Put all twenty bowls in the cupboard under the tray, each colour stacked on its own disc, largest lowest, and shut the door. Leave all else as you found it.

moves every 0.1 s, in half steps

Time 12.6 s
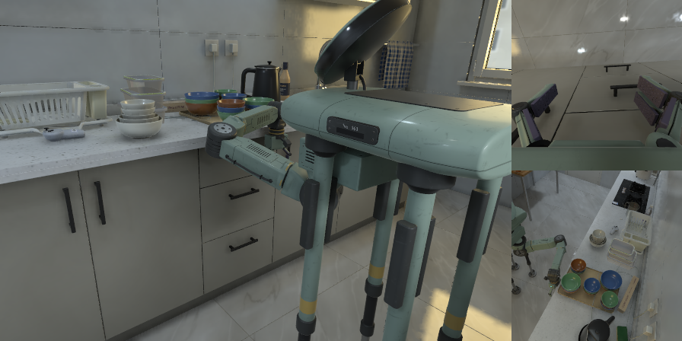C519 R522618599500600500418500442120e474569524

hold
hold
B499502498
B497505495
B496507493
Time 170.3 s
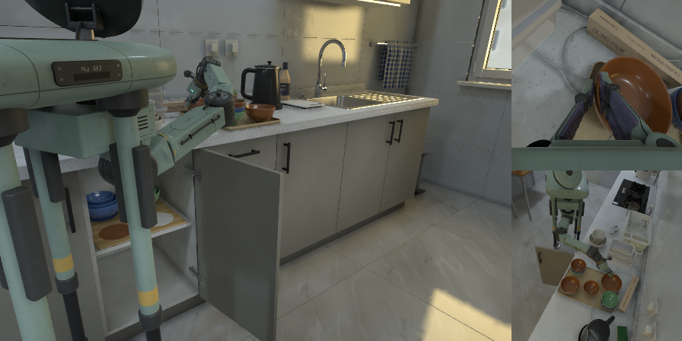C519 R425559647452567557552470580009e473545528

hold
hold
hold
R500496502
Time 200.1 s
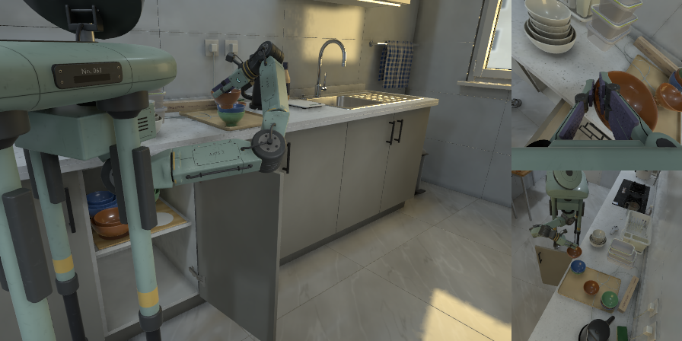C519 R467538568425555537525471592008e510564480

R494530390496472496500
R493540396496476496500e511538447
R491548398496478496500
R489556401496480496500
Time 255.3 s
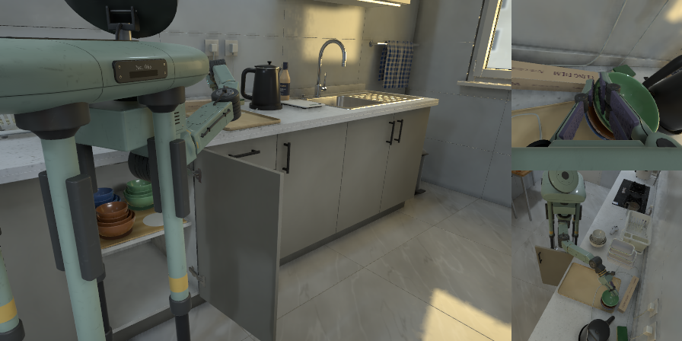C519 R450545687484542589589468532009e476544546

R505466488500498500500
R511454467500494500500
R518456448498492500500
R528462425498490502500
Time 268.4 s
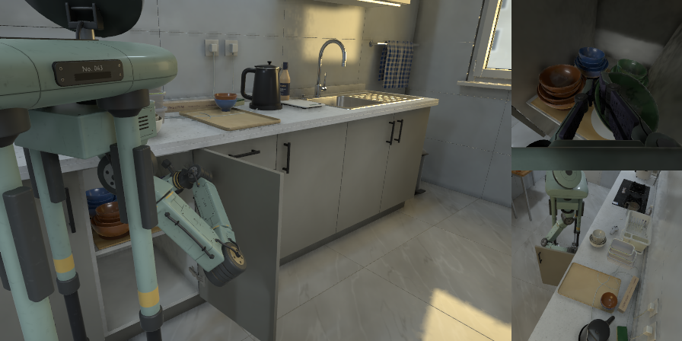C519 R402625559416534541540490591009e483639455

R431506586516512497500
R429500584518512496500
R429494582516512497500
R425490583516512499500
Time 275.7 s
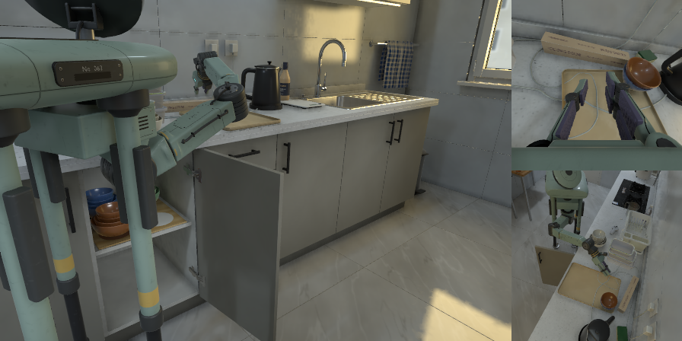C519 R439544647475553581585473544030e483538516

R492492597508518501500
R495492579508516501500
R497494560506512501500
R497496540506508499500
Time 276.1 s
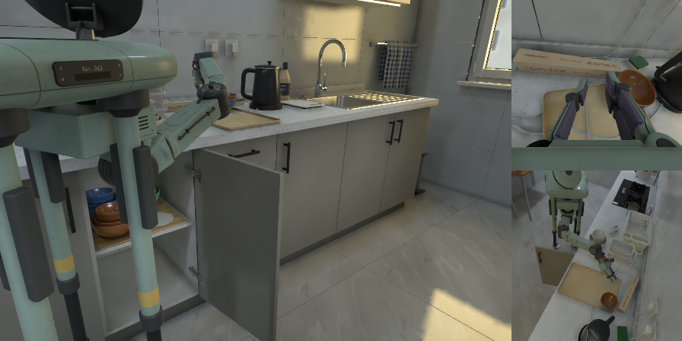C519 R438543665483549585590473534030e468539528

R498498522504506500500
R501500510
hold
hold
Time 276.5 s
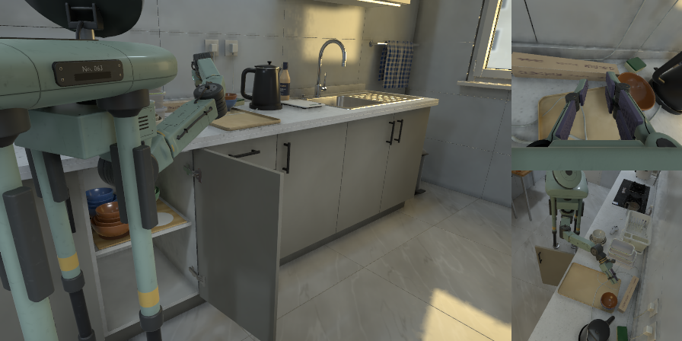C519 R438542667484548586591472532030e466539530

hold
hold
B505498500
B516493500
B530487500
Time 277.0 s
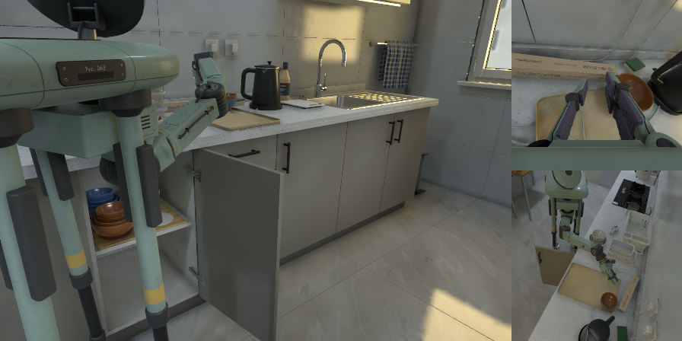C519 R439542669484548586591472532030e468539532

B538483501
B536484501
B525489500
hold
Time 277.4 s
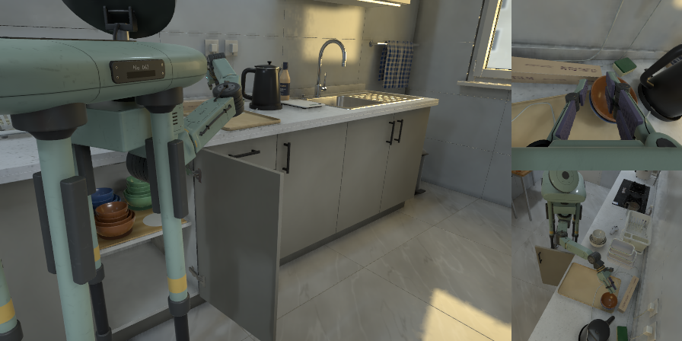C519 R451543680484548586591473532030e479539542

hold
hold
R500500500
hold
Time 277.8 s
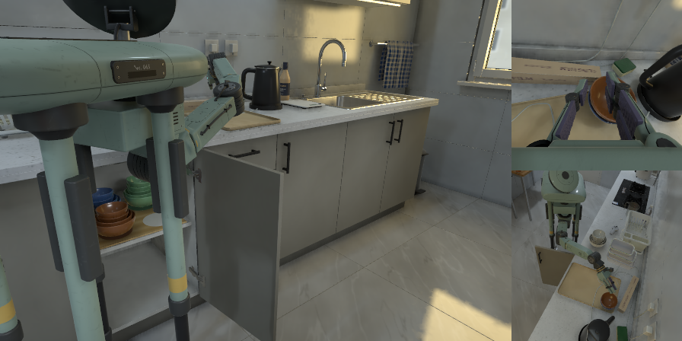C519 R451543680484548586591472532030e479539542

hold
hold
hold
R499508510
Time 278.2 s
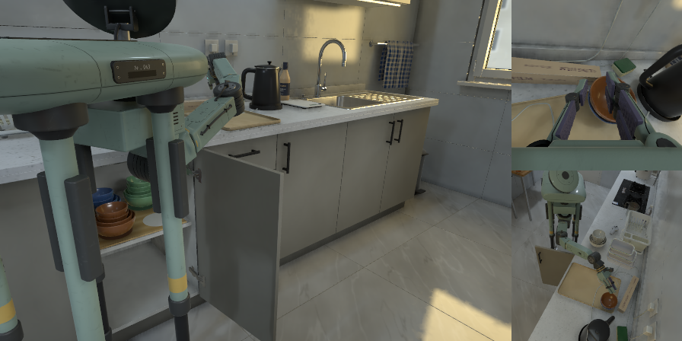C519 R451542680484548586591472532030e479539542

R498518518
R496528524
R496530524
R498532520
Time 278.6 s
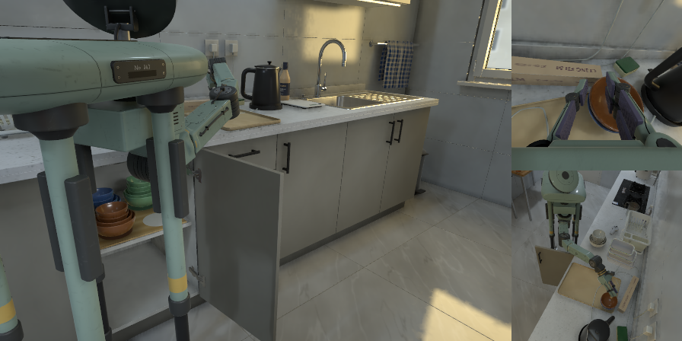C519 R450547684484548586591473532030e475543546

R497534514
R499528510
R497524506
R498516504
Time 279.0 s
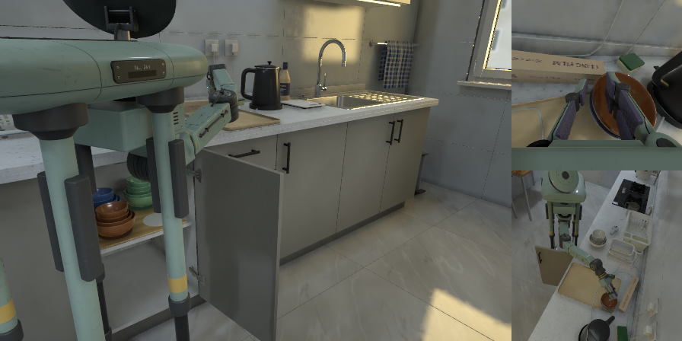C519 R450554687484548586591473532030e474546547

hold
hold
R500500498500500500470
hold
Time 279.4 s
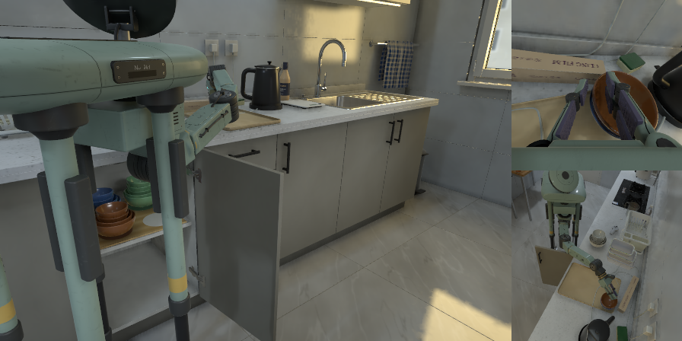C519 R450555687484548586591473532028e475546547

hold
hold
hold
hold
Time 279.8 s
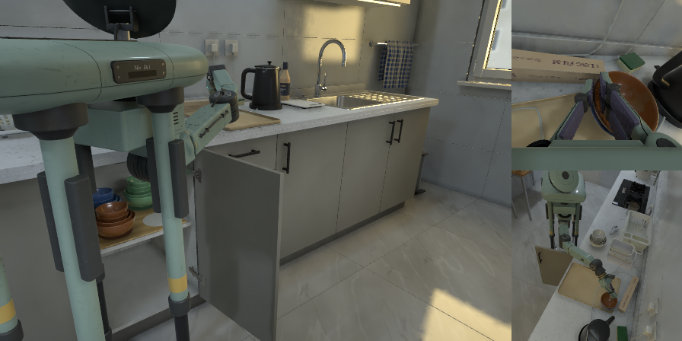C519 R450555687484548586591472532009e475546547

hold
hold
R500498500
R500496500502500496500
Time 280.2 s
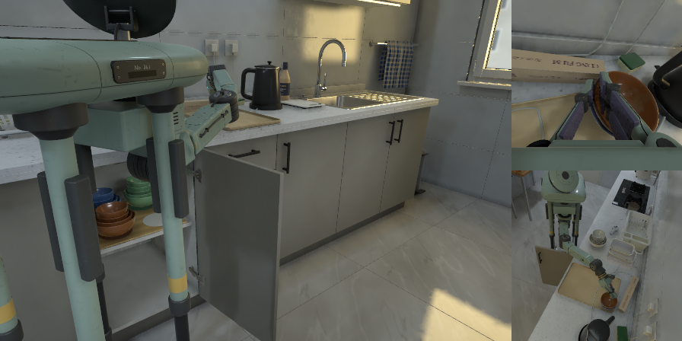C519 R450555687484548586591472532009e475546547

R500490500501500492500
R498478500501500492500
R498472500
R500480500
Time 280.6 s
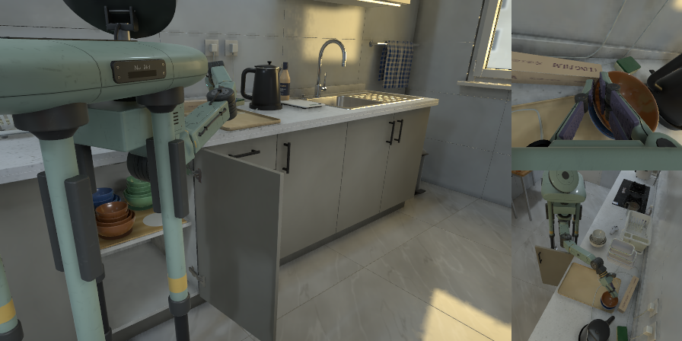C519 R450550687486548587589468532009e473544547

R502492500500500498500
hold
hold
hold
R501482494
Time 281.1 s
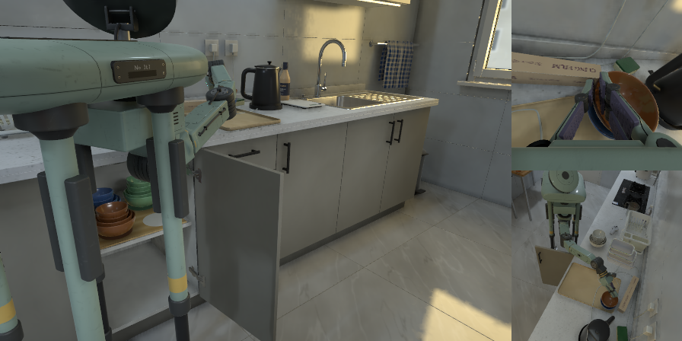C519 R450550687487548586589468532009e472544548

R505464486500498500500
R511454469500496500500
R520458450498492500500
R528464427498490502500
